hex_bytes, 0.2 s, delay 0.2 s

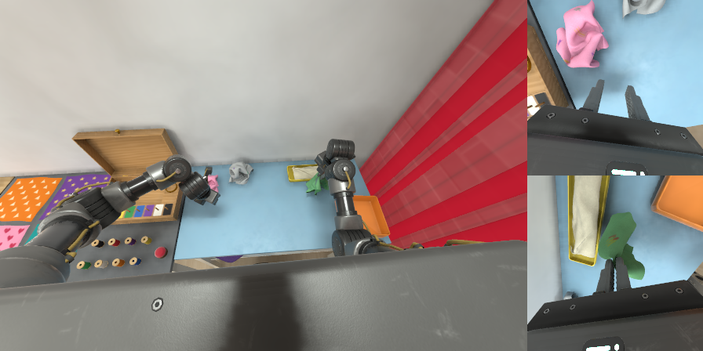R 260 665 430, -1 99 14, 52 12 -85, 6. L -233 707 341, -2 97 25, 90 13 -42, 39. Base. Head -5 57. Camera 838, 0 84 54, 100 0 0

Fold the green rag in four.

97F8658068067F1958F67800800800800800800A5C800800800800800
